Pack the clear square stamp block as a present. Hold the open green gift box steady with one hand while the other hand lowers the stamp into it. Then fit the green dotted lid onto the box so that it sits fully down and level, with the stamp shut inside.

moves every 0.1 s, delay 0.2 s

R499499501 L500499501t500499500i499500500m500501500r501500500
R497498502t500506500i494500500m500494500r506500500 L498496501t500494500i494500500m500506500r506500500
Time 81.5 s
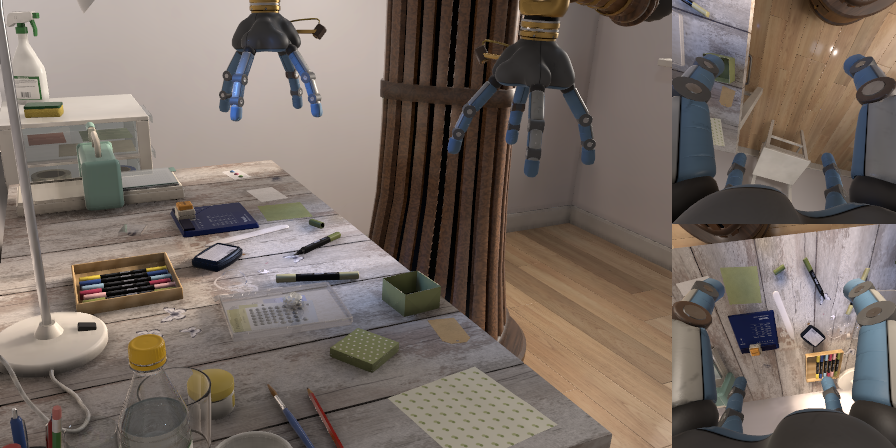C520 R467559590502600492452494412195t500390679i609500679m500609679r391500679e557493644 L577564528496600499512501599195t500610679i610500679m500390679r390500679e654502601

R492496503t500512500i489500500m500489500r511500500 L496491500499500501500t500488500i488500500m500512500r512500500
R484491504499501500500t500511500i489500500m500489500r511500500 L492482499497501503500t500489500i488500500m500512500r512500500
R476486506498501500500t500509500i489500500m500489500r511500500 L488473497496501506500t500491500i489500500m500511500r511500500
R469481507497501499500t500506500i489500500m500489500r511500500 L485467496495501509500t500494500i489500500m500511500r511500500
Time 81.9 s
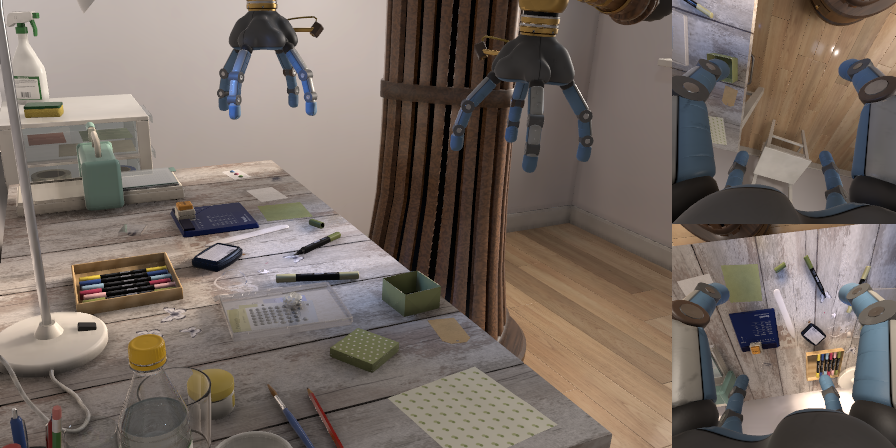C520 R464557590502600492452494413182t500399679i601500679m500601679r399500679e556493643 L576561527494600498512503599182t500601679i601500679m500400679r399500679e654502601

R464478507497502499500t500505500i489500500m500489500r511500500 L483462495493502511500t500495500i489500500m500511500r511500500e505499502
R461477507496502500500t500505500i489500500m500489500r511500500 L483462494491503513500t500495500i489500500m500511500r511500500e506501506
R461477508495502500500t500507500i489500500m500489500r511500500 L484467494491503514500t500493500i489500500m500511500r511500500e504505512
R460477508494503500500t500508500i489500500m500489500r511500500 L486473495491503515500t500492500i489500500m500511500r511500500e502508517
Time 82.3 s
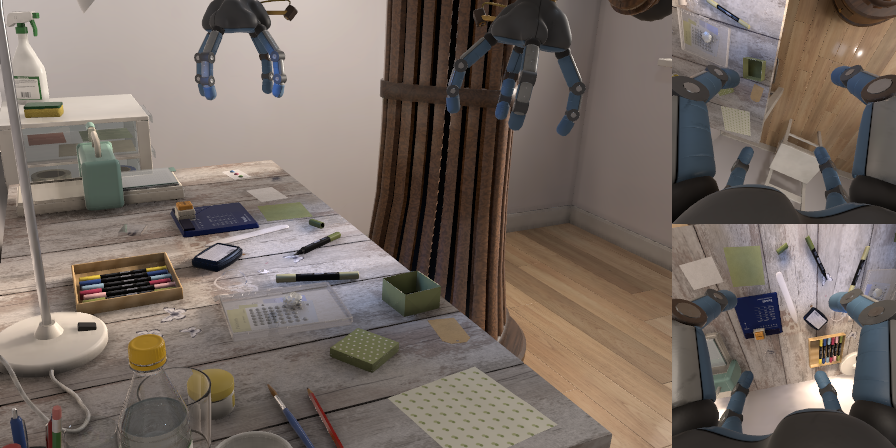C520 R450549592503599488450491414160t500408679i588500679m500588679r412500679e546494637 L569546524480597489514514598160t500592679i587500679m500413679r413500679e655502602

R460477508494503499500t500508500i489500500m500489500r511500500e467489474 L488476496490503515500t500491500i496500500m500504500r504500500e501510521
R460478508494503499500t500508500i489500500m500489500r511500500e468478465 L488479497490502515500t500491500i495500500m500505500r505500500e499511523
R460479507493504500500t500509500i489500500m500489500r511500500e469467459 L489482497491502515500t500491500
R460479507492505500500t500509500i488500500m500488500r512500500e466467463 L490485497491503514500t500499500i492500500m500508500r508500500
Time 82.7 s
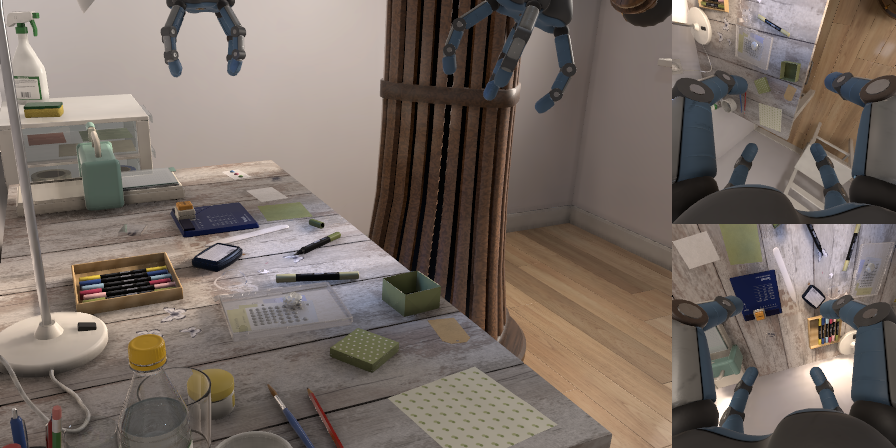C520 R432538595504598480446485417138t500417679i575500679m500575679r425500679e532491627 L562534521459588477513531594140t500582679i577500679m500423679r423500679e657505610

R459479507491505499500t500509500i488500500m500488500r512500500e461467467 L490486497491503514500t500487499i474500497m500526497r526500497
R458481507490506499500t500509500i488500500m500488500r512500500e458468472 L490488498490502515500t500499500i501500500m500499500r499500500
R458482507489507499500t500511500i494500500m500494500r506500500e457475481 L490490498490502515500t500499500i507500500m500493500r493500500
R461485506489507499500t500512500i494500500m500494500r506500500e459483489 L490493498491503514500
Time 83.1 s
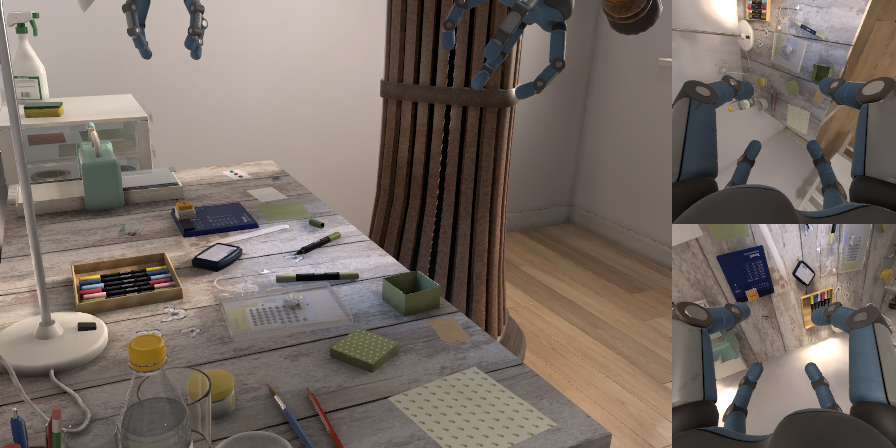C520 R414529597504594467440476424113t500429679i561500679m500561679r439500679e516477610 L557527518440573467508546588114t500572679i561500678m500439678r439500678e655511621

R465488505488507500500t500512500e463486493 L491496498492503513500
R473494502489506500500t500504499i491500498m500491498r509500498 L493498498493502511500
R482500500491505499500t500515496i477500493m500477493r523500493 L495500498494501509500
R489504500494504500500t500503499i498500499m500498499r502500499 L496502498496501506500
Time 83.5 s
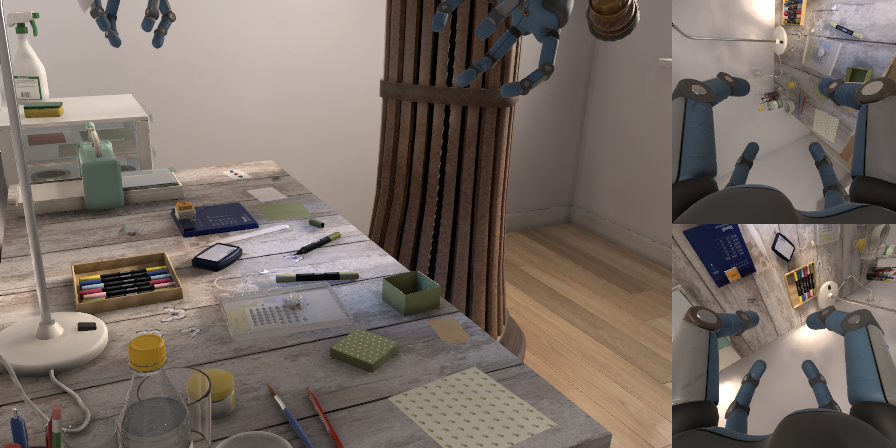C520 R397523598502587451432465435091t500443679i554500679m500554679r446500679e497468604 L552524516425554461500559581128t500574679i573500679m500427679r427500679e650515633

R495505499497502500500t500501501i507500502m500507502r493500502 L497504499498500503500
R499503499498501500500 L498503501499500502500
L499501501
hold
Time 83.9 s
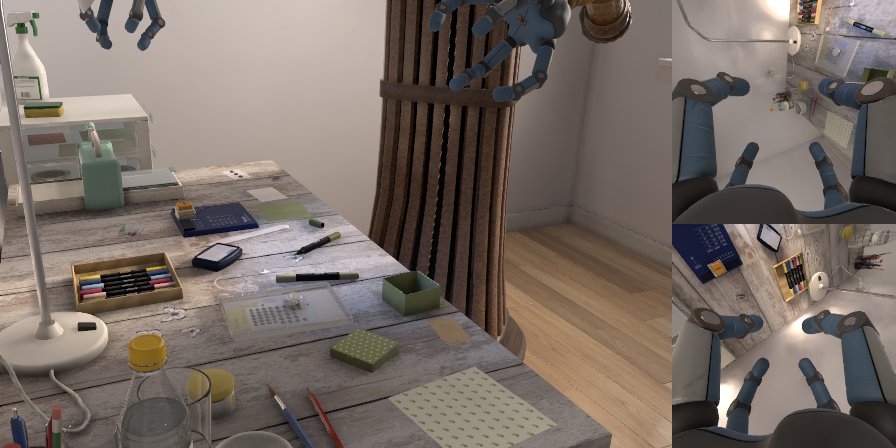C520 R393525597501583444429461441082t500447678i549500678m500549678r451500678e491467604 L550525515421546459496563578128t500574679i574500679m500426679r426500679e648517637

R500500501i501500500m500501500r499500500 L500499502
R500500501
R500501501 L500500502
R501503501e500503499 L501503502e498504497
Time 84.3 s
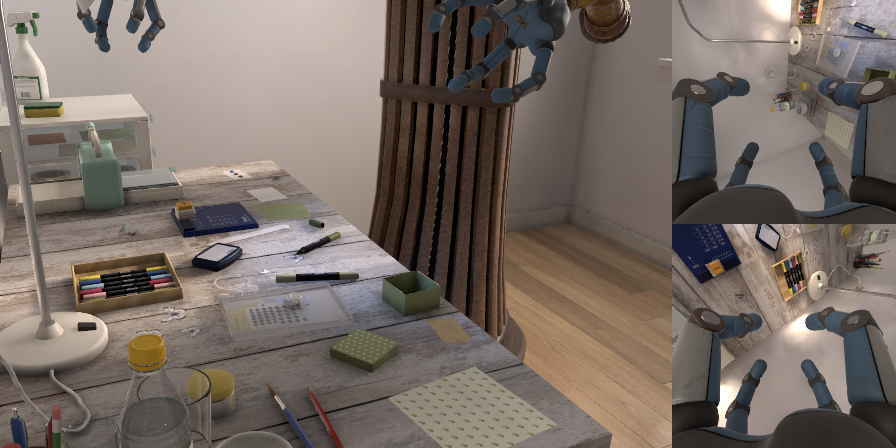C520 R393525596500583444429461442087t500446679i553500679m500553679r447500679e491467604 L550525515421545459496563578128t500574679i574500679m500426679r426500679e647517637

R501507501e500507499 L501508501e498509497
R500511501e500512499 L500511501e499513497
R500515501e500516500 L500515502e499516497
R500519501e500519500 L500519502e499519498
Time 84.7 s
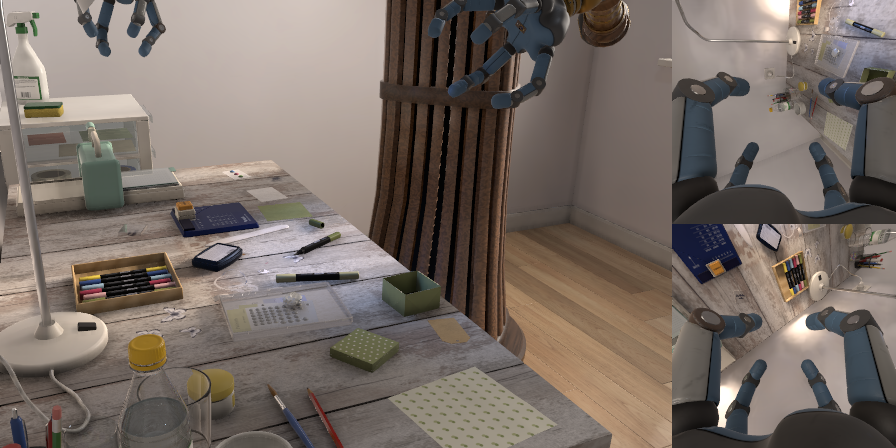C520 R393528596500583444429461442087t500446679i553500679m500553679r447500679e491468604 L550528515421545459496563578128t500574679i574500679m500426679r426500679e647519637

R500522502e500521500 L501522502e499520498
R500525502e500523501 L501525502e498521499
R500524501e501522501 L500523501e498521498
R501520501e501520500 L500520501e498520497
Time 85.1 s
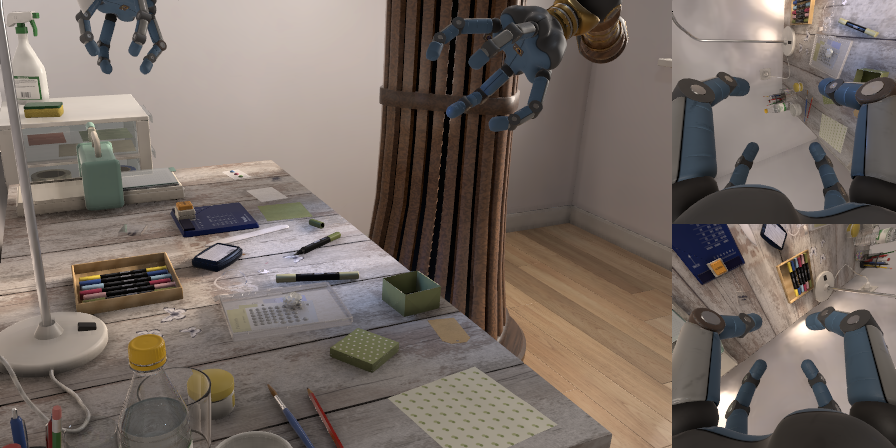C520 R393537597500583444429461442087t500446679i553500679m500553679r447500679e491477604 L550537515421545459496563578128t500574679i574500679m500426679r426500679e647527637

R501518501e501519500 L501519502e499520498
R500519501e500520500 L501519502e499520498
R500518501e500520500 L500518502e499520497
R500519501e500520500 L500518501e499520497
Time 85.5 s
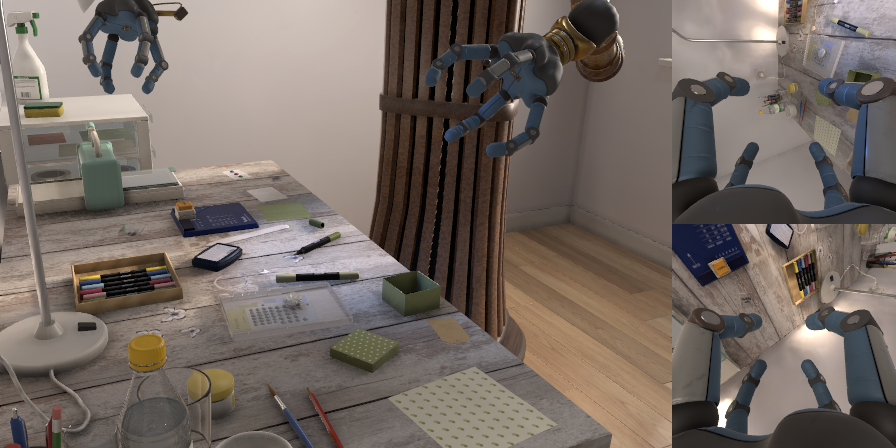C520 R393547596500583444429461442087t500446679i553500679m500553679r447500679e492486604 L550547515421545459496563578128t500574679i574500679m500426679r426500679e647536637

R500520501e500520500 L500520501e498520498
R500519501e500519500 L500520502e498520498
R500518502e500519499 L500518502e499520498
R500519502e500520500 L501519502e499520498
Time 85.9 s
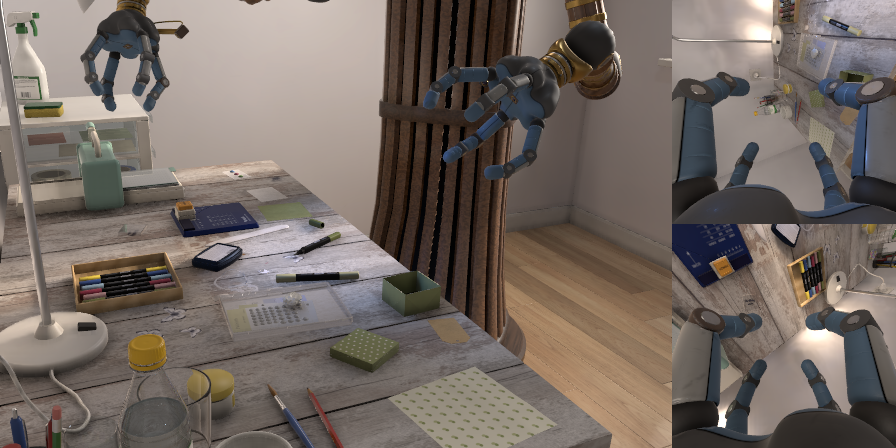C520 R393556596500583444429461442087t500446679i553500679m500553679r447500679e492495604 L550556515421545459496563578128t500574679i574500679m500426679r426500679e647545637

R501520501e500520500 L501519501e499520498
R501519501e500519500 L500518501e499520497
R500519501e500520500 L500519501e499520498
R500519501e500520500 L501519502e498520498
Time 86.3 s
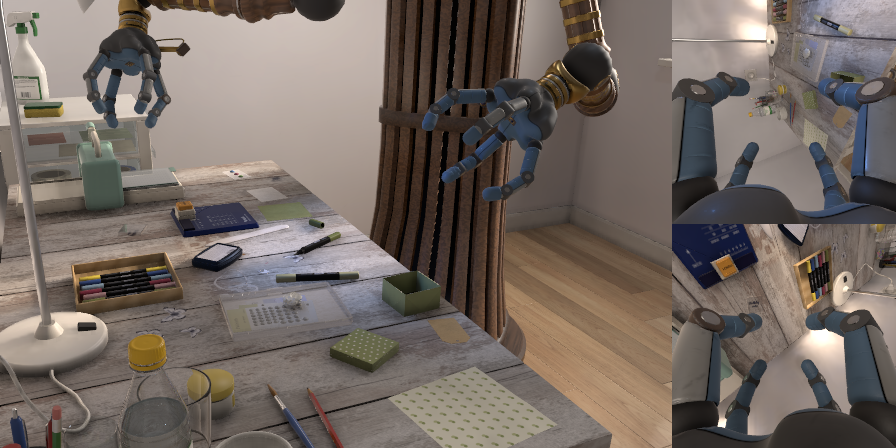C520 R393565597500583444429461442087t500446679i553500679m500553679r447500679e491504604 L550565515421545459496563578128t500574679i574500679m500426679r426500679e647554637

R500518501e500519500 L500518502e499520498
R500519501e500519500 L500519501e499520498
R500520501e500520500 L501520501e499520498
R500520501e500521500 L500520501e499520498
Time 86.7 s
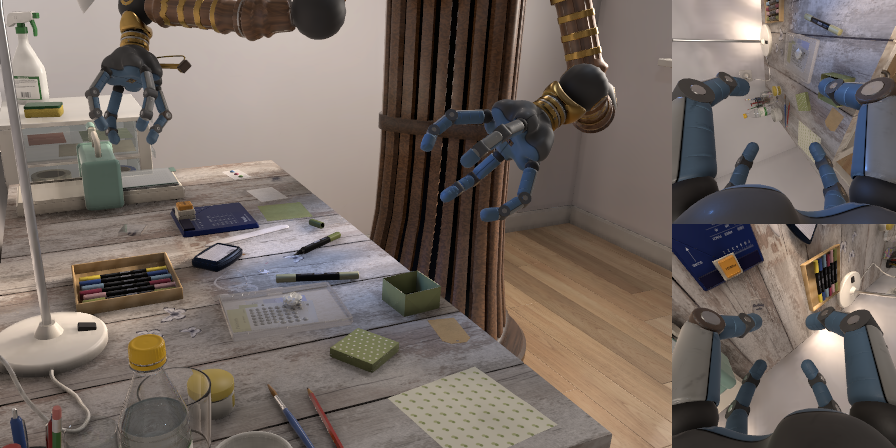C520 R393574597500583444429461442087t500446679i553500679m500553679r447500679e491513604 L550573515421545459496563578128t500574679i574500679m500426679r426500679e647563637

R500519501e500520500 L500519501e499520498
R500518501e500519500 L500518502e498520498
R501518501e500519499 L501517502e499520498
R501519501e500520500 L501519501e499520498
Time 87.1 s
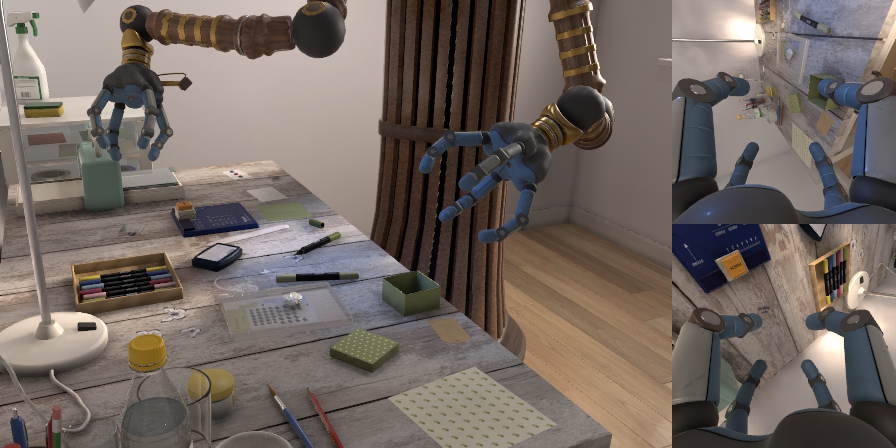C520 R393583597500583444429461442087t500446679i553500679m500553679r447500679e491522604 L550583515421545459496563578128t500574679i574500679m500426679r426500679e647572637

R500519501e500520500 L500519501e499520498
R500519501e500520500 L500519501e499520498
R500519501e500520500 L500520501e499520498
R500518501e500519500 L500518502e499520498
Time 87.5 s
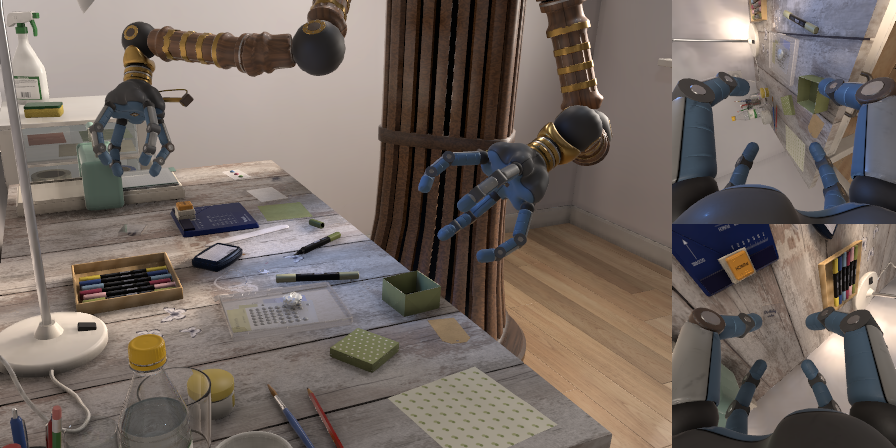C520 R393591597500583444429461442087t500446679i553500679m500553679r447500679e491531604 L550591515421545459496563578128t500574679i574500679m500426679r426500679e647581637

R500514501e500518499 L500514502e499520497
R500510501e500514498 L501510501e499516497
R500506501e500508499 L501506501e499509497
R500503501500500500500e500503500
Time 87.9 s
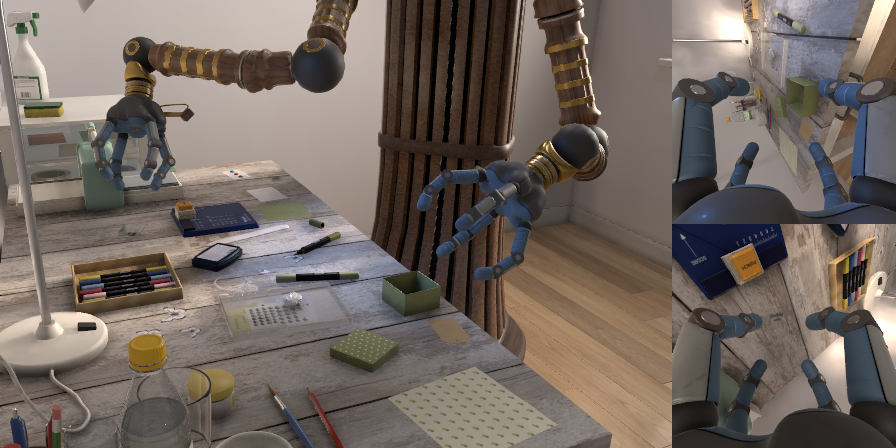C520 R393599596500583444429460442087t500446679i553500679m500553679r447500679e491539604 L550599515421545459496563578128t500574679i574500679m500426679r426500679e647589637

R500501502
hold
Rr499499500
hold
R500500501
R500501499r498499500 L499501500499500501500e503499498
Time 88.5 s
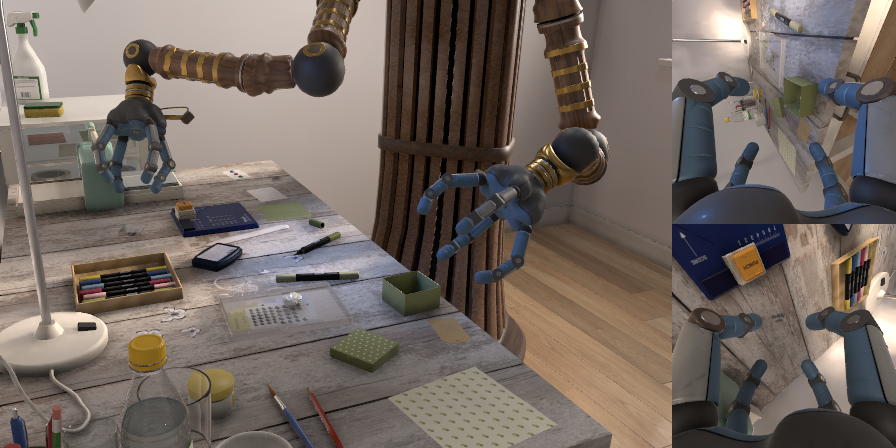C520 R393600596500583444429461441087t500446679i553500679m500553679r447500679e491541603 L550600515421545459496563578128t500574679i574500679m500426679r426500679e647592637

R501503495 L497502500498500503500e508497497
R501505489 L496504499497500506500e513495498
R501506484r500501500 L495505498496500508500e516494497
R501509481 L494506498495501511500e516494497
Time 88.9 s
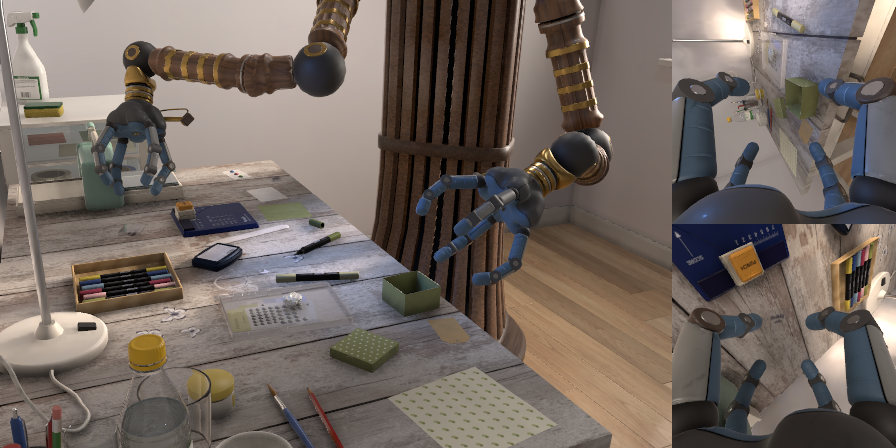C520 R393601595500583444429461441087t500446679i553500679m500553679r446499679e492541603 L549600515419542458494564576128t500574679i574500679m500426679r426500679e649591636

R502512480 L493506498494501512500e512495497
R502515480r501500500 L492505496493500512500e506497497
R501517482 L491504496493500512500e497501497
R500517487 L490503496494500511500e487505498
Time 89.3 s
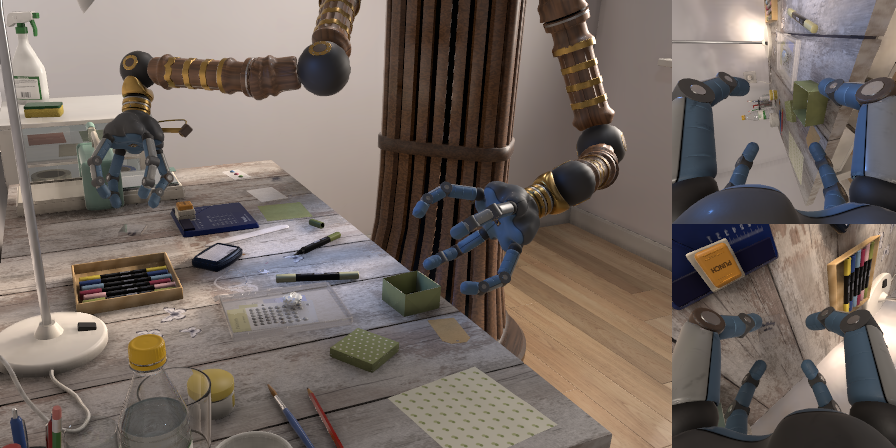C520 R394606586500583444429461441087t500446679i553500679m500553679r446500679e494541603 L545603513413525456484569571128t500574679i574500679m500426679r426500679e656589636

R500516492 L489502496496500510500e482506498
R501513496 L489501495498499506500e487503494
R501510498 L489501495e494500489
R500507499 L492500497499500500500e497499490
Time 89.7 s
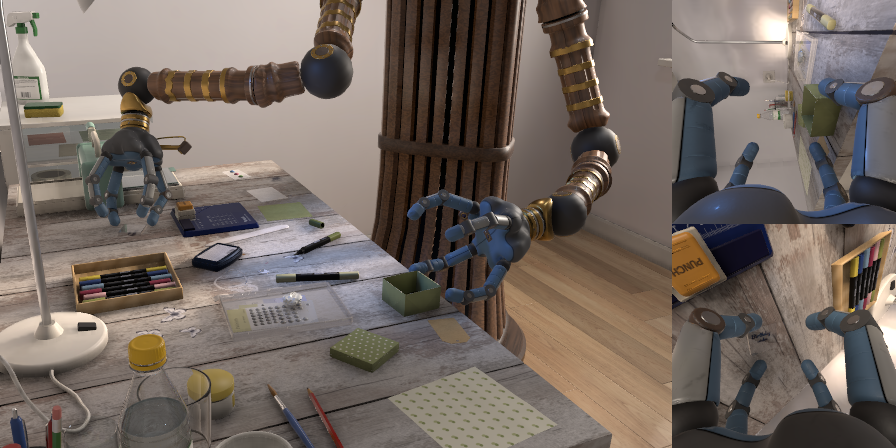C520 R394613580500583444429461441087t500446679i553500679m500553679r446500679e496542604 L541604510411508455473570566128t500574679i574500679m500426679r426500679e652590635

R500505501 L495499499e497500494
Le497500497
hold
R499504500t500497501r499498500
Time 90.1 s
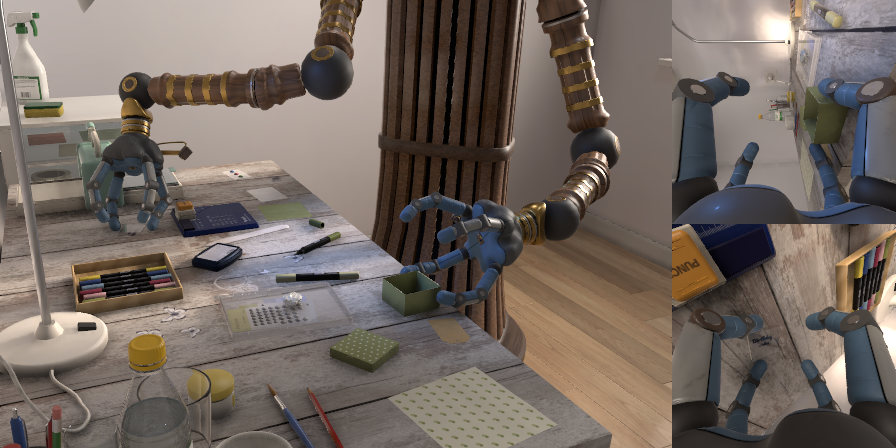C520 R394615580500583444429461441085t500449678i553500679m500553679r447501679e496543604 L538604509411507455472571565128t500574679i574500679m500426679r426500679e651590632

hold
Rt500496501
hold
Rr499497501
Rt500495502 L499498502
hold
Rt500495502r498497500 L500499501
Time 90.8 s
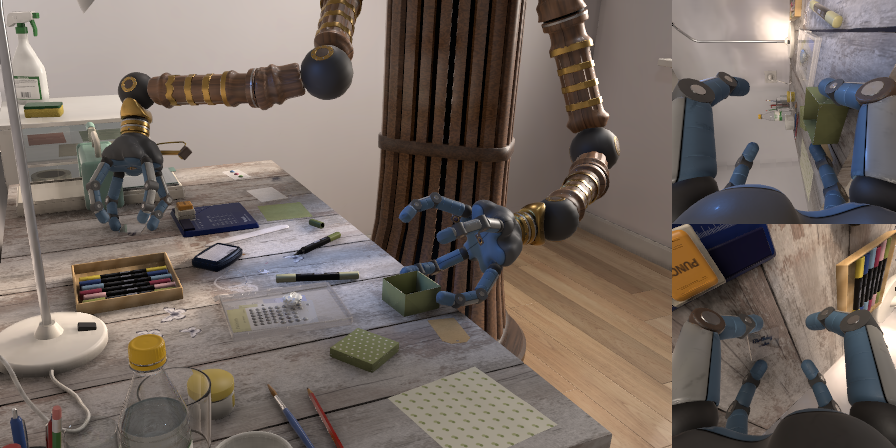C520 R394615580501583445429462441085t500448678i553500679m500553679r447501679e495543604 L538604509411507455472571565128t500574679i574500679m500426679r426500679e651590632

hold
Rt500494502
R500504501t500503501i495500500m500495500r504500500 Lt500495500i495500500m500505500r505500500
R500503502t500504501 L499500501
R500503502499501502500t500505500i495500500m500495500 L500501501t500495500i495500500m500505500r505500500
R499503502499501503500t500505500i495500500m500494500r504500500 L500502501t500495500i495500500m500505500r505500500
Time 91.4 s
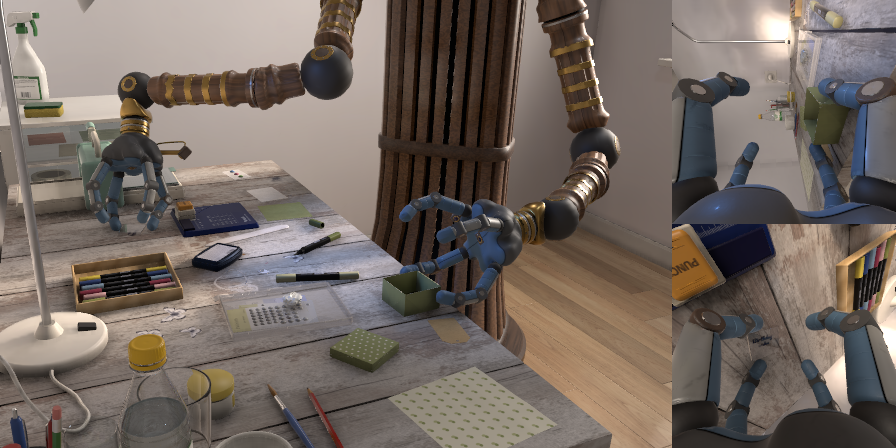C520 R394615580501583445429462441084t500449679i553500679m500553679r448499678e495543604 L538604509411507455472571565127t500573679i573500679m500427679r427500679e651590632

R500503502t500504500i495500500m500495500r504500500 Lt500495500i495500500m500505500r505500500
R500503503499500502500t500499501i495500500m500495500r500500501 L500501502t500495500i495500500m500505500r505500500
R500503502i495500500m500494500 L500502501t500495500i495500500m500505500r505500500
Ri495500500m500495500 L500502501t500495500i495500500m500505500r505500500
